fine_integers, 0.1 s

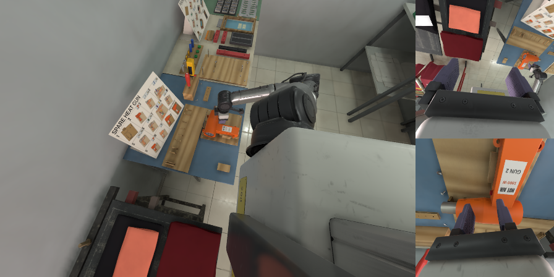R 160 -488 967, 0 0 -100, -22 97 0, 45. L 454 118 1521, 0 0 -100, 0 -100 0, 94. Base. Head -80 69. Camera 170 -55 1710, 6 -36 -93, -98 -17 0
16019,-48847,96717,3551,-31214,51,4460,45381,11849,152065,31414,0,-4,9400,0,0,0,-13955,11985

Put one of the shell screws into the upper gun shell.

16641,-53510,96417,7862,-30420,50,4448,45385,11846,152077,31417,1,-3,9400,-4,-4,2,-13941,11985
